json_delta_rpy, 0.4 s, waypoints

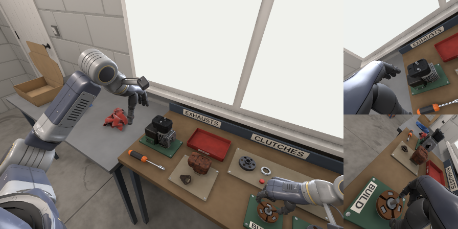R 454 -199 900, 3 2 -100, 23 97 2, 31, tips 14 14 124, 15 76 126, 6 44 69, -10 41 62, -22 39 56. L 517 303 1126, 0 0 -100, -100 0 0, 96, tips 15 12 123, 21 -106 124, 4 -106 125, -13 -107 122, -28 -104 102. Base. Camera 115 29 1475, 75 27 -61, 34 -94 0

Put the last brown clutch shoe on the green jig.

{"right": {"position": {"x": -0.3, "y": 0.5, "z": -1.7}, "grip": 0.30, "thumb": {"thumb_x": 2.1, "thumb_y": -0.2, "thumb_z": 0.6}, "index": {"index_x": 0.0, "index_y": 1.9, "index_z": 0.5}, "middle": {"middle_x": 0.0, "middle_y": 0.0, "middle_z": -0.1}, "ring": {"ring_x": 0.0, "ring_y": 0.1, "ring_z": -0.7}, "little": {"little_x": 1.0, "little_y": 1.0, "little_z": -1.0}}, "left": {"position": {"x": 0.0, "y": 0.2, "z": -0.1}, "rotation": {"roll": 0.0, "pitch": -0.1, "yaw": 0.0}}}
